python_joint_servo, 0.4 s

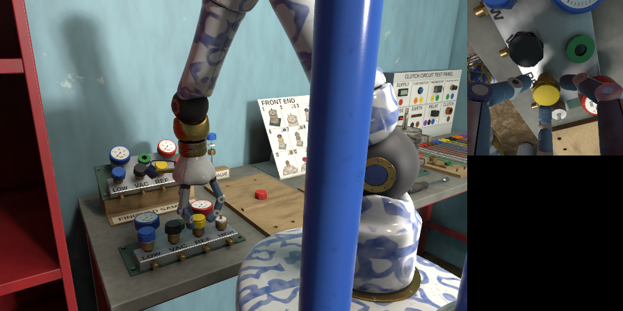R joints -51 22 -21 125 13 35 61, 365 197 61, 0 -1 -100, 77 -64 1, 41, tips 0 -28 146, 24 15 146, -25 15 146. Torso joints 514. Base. Camera -306 328 407, 91 -30 -29, -31 -95 -1
arm.servo_j([-0.898, 0.387, -0.365, 2.187, 0.223, 0.609, 1.068])
arm.gripper.move(0.041)
arm.move_thumb(0.000, -0.028, 0.146)
arm.move_index(0.024, 0.015, 0.146)
arm.move_middle(-0.025, 0.015, 0.146)
torso.move(0.514)
base.move(0.000, 0.000, 0.000)

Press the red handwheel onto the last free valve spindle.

arm.servo_j([-0.884, 0.312, -0.403, 2.157, 0.172, 0.710, 1.061])
arm.gripper.move(0.043)
arm.move_thumb(0.000, -0.029, 0.146)
arm.move_index(0.025, 0.015, 0.146)
arm.move_middle(-0.026, 0.015, 0.147)
